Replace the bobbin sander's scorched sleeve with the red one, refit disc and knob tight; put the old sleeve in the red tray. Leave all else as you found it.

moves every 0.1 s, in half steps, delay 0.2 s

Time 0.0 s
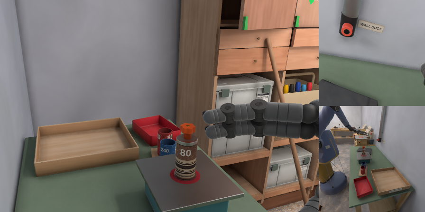C519 R529546326406529482474474593152t500408677i515590678m485590678e597459428

R503498499
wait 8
R501498503t500501500i500499500m500499500
R500498513501502494500t500509500i500491500m500491500e514486512
R499498529502506487500t500512500i500488500m500488500e533468523
R498494548504508479500t500511500i500489500m500489500e547456539
R497494565504510473500t500509499i500490499m500490499e529464563
R492494579504514466500t500507499i500490499m500490499e497482586
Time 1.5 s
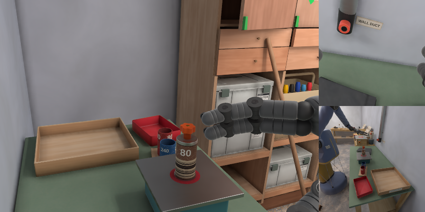C519 R529546329407533484474474593143t500416677i515582679m485582679e601455430

R489498584503516463500t500506500i500489500m500489500e499484587
R488498588504516462500t500506500i500488500m500488500e514480580
R492494583503514463500t500507500i500488500m500488500e504490582
R492494583501514462500t500508500i500488500m500488500e484504586
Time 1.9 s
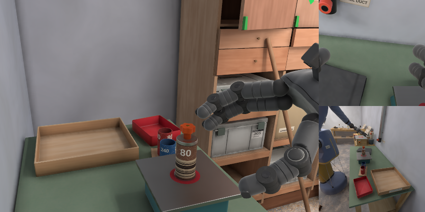C519 R527547346416553493478477595120t500426676i515569678m485569678e605449446

R489498586501516462500t500508500i500488500m500488500
R487498585499516462500t500508500i500488499m500488499
R489500584498516463500t500509500i500488495m500488495e480516572
R489498586496516462500t500509500i500488489m500488489e507500557
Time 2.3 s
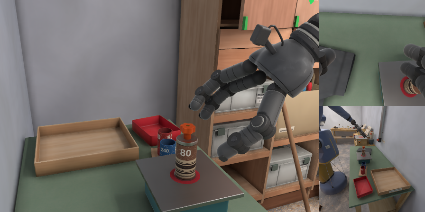C519 R524547364432574501482482597098t500435677i515555678m485555678e604448463

R489496584496516462500t500510500i500487484m500487484e509500549
R489494584495516464500t500510500i500493490m500493490e491512554
R486500587495516464500t500512493i500497493m500497493e477524555
R486502587494516463500t500512487i500499497m500499497e491514545
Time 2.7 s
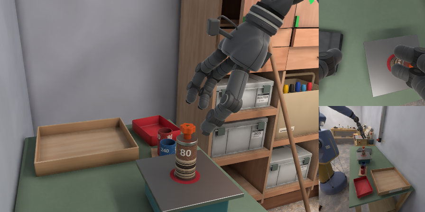C519 R522547383455589505489488599070t500445677i515538668m485538668e603449477

R488502583494514463500t500512483e504504533
R490498578492514467500t500509493i500497498m500497498e498508530
R492498570492512471500t500508502i500493497m500493497
R492498556494510477500t500498504i500499500m500499500
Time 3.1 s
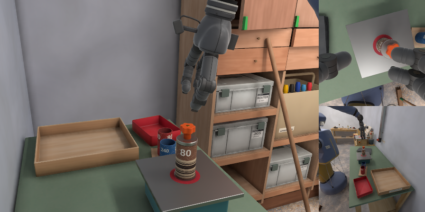C519 R519548402481598504498495600050t500461665i515534661m485534661e602452488

R494500539496508485500t500499496i500502501m500502501
R498500517500504491500
R501498503t500500494
Rt500500498
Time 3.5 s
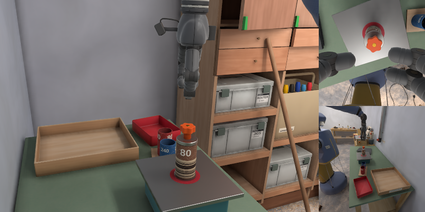C519 R518548415499600500505500600044t500465664i515531660m485531660e600455494

hold
R503498499
hold
R504496497
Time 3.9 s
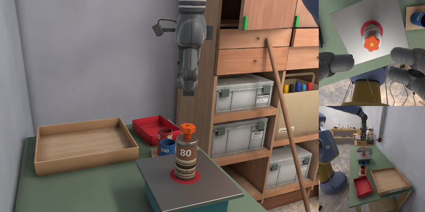C519 R518548415500600500505500600046t500465659i515533660m485533660e600455493

R504496496
hold
hold
hold
R501498498500542500500
